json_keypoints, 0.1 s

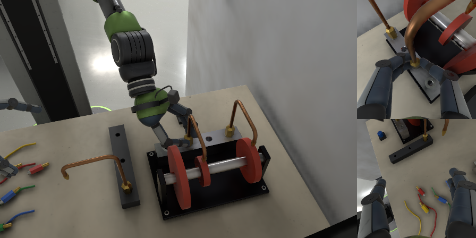R 522 -38 141, 26 63 -73, 87 -48 -11, 126, tips 0 -75 146, 12 74 147, -12 74 147. L 612 296 75, 48 53 -70, 65 -75 -12, 9, tips 0 13 143, 12 -11 145, -12 -16 146. Base. Camera 1001 100 658, -59 26 -76, 40 92 1
{"right": {"points": [491.4, -113.5, 228.6, 459.1, -2.6, 148.7, 585.9, -73.3, 132.8], "thumb": [0.0, -74.8, 145.6], "index": [11.5, 73.6, 146.7], "middle": [-11.5, 73.6, 146.7]}, "left": {"points": [553.7, 231.9, 158.7, 621.3, 284.7, 73.5, 602.3, 306.6, 77.0], "thumb": [0.0, 12.8, 143.5], "index": [11.5, -11.2, 145.1], "middle": [-11.5, -15.6, 146.3]}, "base": [0.0, 0.0, 0.000]}

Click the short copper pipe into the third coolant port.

{"right": {"points": [490.7, -113.8, 228.7, 458.4, -2.8, 148.9, 585.3, -73.5, 133.0]}, "left": {"points": [553.3, 231.5, 159.0, 618.4, 287.9, 74.8, 605.3, 302.9, 77.2], "thumb": [0.0, 13.4, 143.0], "index": [11.5, -12.3, 145.7], "middle": [-11.5, -16.7, 145.8]}, "base": [-0.1, -0.1, 0.000]}
